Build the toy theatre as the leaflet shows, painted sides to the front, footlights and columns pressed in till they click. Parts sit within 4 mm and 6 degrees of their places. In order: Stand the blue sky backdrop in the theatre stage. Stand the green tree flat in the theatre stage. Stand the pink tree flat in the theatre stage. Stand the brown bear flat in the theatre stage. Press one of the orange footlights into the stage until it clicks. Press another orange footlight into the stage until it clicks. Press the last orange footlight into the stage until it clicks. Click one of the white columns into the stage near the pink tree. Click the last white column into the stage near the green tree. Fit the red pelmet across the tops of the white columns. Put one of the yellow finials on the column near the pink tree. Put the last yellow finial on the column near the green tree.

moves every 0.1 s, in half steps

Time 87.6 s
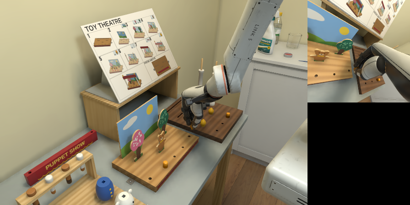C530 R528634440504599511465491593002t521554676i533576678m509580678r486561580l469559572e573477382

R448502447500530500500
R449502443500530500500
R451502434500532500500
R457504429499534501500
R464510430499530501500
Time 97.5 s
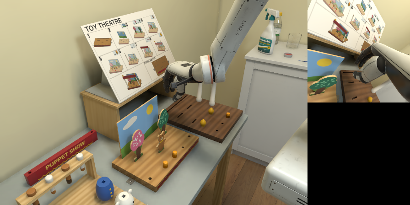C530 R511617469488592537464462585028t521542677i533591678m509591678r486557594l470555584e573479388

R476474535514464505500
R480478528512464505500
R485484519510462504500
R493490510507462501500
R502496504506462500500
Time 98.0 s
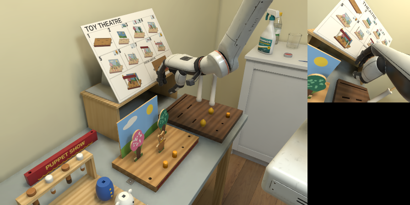C530 R506612476473588539436453561028t521542677i533591678m509591678r486557594l470555584e578479395

R510502498503462497500
R519508491500462494500
R528512484498464493500
R537520480498464490500
R547524475495464488500
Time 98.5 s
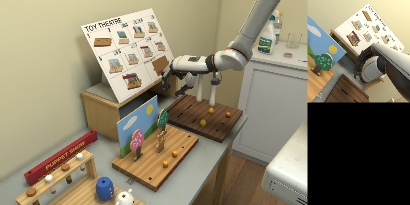C530 R513615472469590529416459536028t521542677i533591678m509591678r486557594l470555584e585480400

R557528473494464486500
R567532471493466483500
R576534469492468479500
R583536467490468478500
R589534470490472478500
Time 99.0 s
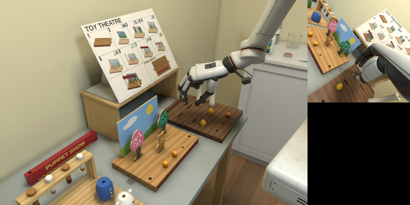C530 R531624464476596517404474511028t521542677i533591678m509591678r486557594l470555584e594481405

R592534473490474478500
R595532481490476478500
R592528494492482479500
R590524517493486483500
R584522538497492489500
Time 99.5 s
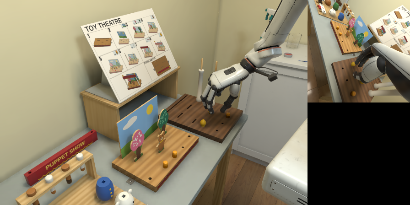C530 R559632462491599508401491493028t521542677i533591678m509591678r486557594l470555584e602483410

R579524555
R571524562498498496500
R554530551
R539538538
R521538519
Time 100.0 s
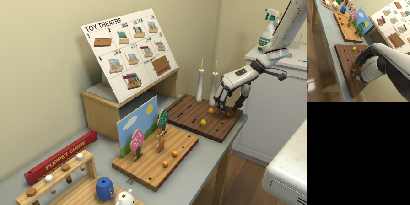C530 R575641475492600506401493492028t521542677i533591678m509591678r486557594l470555584e610492421

R507532507
R501520499
R500508497
hold
hold
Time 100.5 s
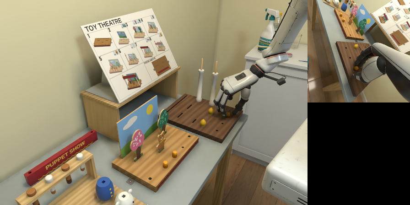C530 R575645475493600506401493492028t521542677i533591678m509591678r486557594l470555584e610496424

hold
R500500500
Rt500503500i500498500m500497500
R497502497t500504500i500496500m500496500
R497504494500502497500t500505500m500495500
Rt500505500i500496500m500495500
